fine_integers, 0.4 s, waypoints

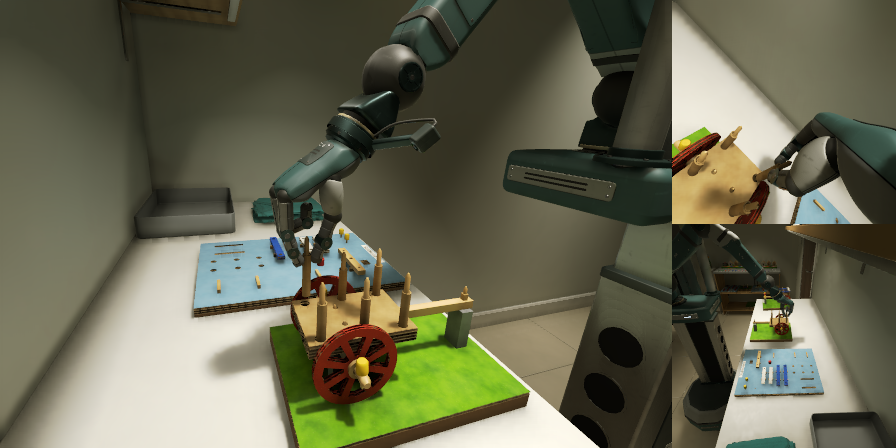R 14 622 166, 0 0 -100, -4 100 0, 1, tips 16 34 124, 16 57 126, 6 45 63. Base. Camera -350 731 326, 88 -36 -30, -36 -93 5
1397,62195,16581,700,-31374,64,137,1552,3427,12388,1633,5655,12556,634,4473,6286,0,0,0

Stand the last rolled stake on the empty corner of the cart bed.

1226,62349,15530,682,-31395,27,0,1622,4062,12220,1731,4965,12340,631,4478,6281,10,0,-2
